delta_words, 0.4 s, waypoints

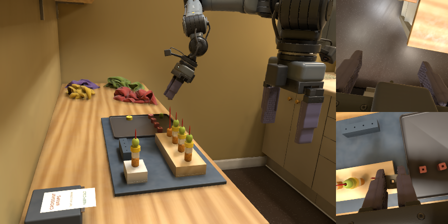R 16 269 1087, -48 87 -13, -27 0 96, 19. L 226 178 514, 0 100 0, -27 0 96, 94. Base. Camera 471, 1 30 95, 100 -4 0

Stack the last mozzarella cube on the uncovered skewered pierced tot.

R right 1 down 10 near 44 tipaway 0 close 2 L right 0 B500500500
